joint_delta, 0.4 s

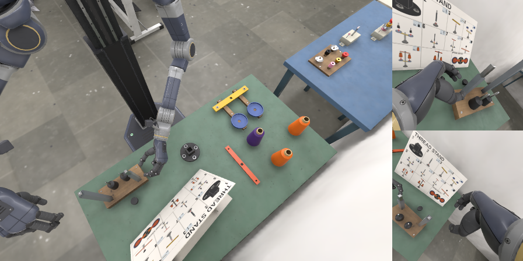R joints 87 61 -64 98 71 -81 -15, 450 -423 353, 0 0 -100, 97 25 0, 48, tips 15 15 124, 24 78 125, 7 78 125, -10 40 66, -22 39 60. L joints 8 13 -64 63 30 1 56, 425 -186 110, -2 -90 -44, -100 2 0, 35, tips 15 -22 124, 24 -72 126, 6 -72 125, -10 -41 66, -21 -39 59. Torso joints 691. Base. Camera 699 -112 900, -33 23 -92, 61 79 -1

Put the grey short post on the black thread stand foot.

R500500500501500500501500t500501500i500500500m500499500r500500500l500500500 L350530589395528587519499t500500500i500501500m500500500r500500500l500500500 B500500500
